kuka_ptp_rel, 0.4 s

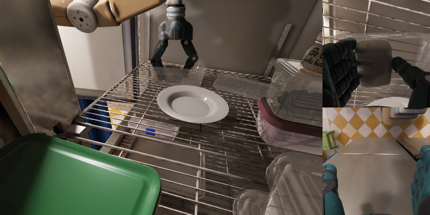R joints 23 139 124 -36 85 118, 291 -339 1475, 0 0 -100, 0 100 0, 156, tips 0 -96 181, 43 93 184, 14 93 184, -14 93 184, -43 93 184. L joints 79 26 32 20 -109 -168, 729 313 1307, 7 1 -100, 97 22 7, 64, tips 0 43 180, 43 -47 183, 14 -47 183, -14 -47 183, -43 -47 183. Torso joints 735. Camera 810 -260 1515, -17 81 -55, 97 24 6

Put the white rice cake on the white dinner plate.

R: PTP_REL {A1 0.08, A2 -0.06, A3 0.04, A4 -0.03, A5 0.05, A6 0.07}
L: PTP_REL {A1 -1.59, A2 -0.01, A3 3.87, A4 0.00, A5 -1.28, A6 0.75}
L: GRIP(46.2)
L: SET_thumb({thumb_x 0.0, thumb_y -1.3, thumb_z -0.1})
L: SET_index({index_x 0.0, index_y 0.9, index_z 0.4})
L: SET_middle({middle_x 0.0, middle_y 1.8, middle_z 0.5})
L: SET_ring({ring_x 0.0, ring_y 0.9, ring_z 0.4})
L: SET_little({little_x 0.0, little_y 0.9, little_z 0.4})
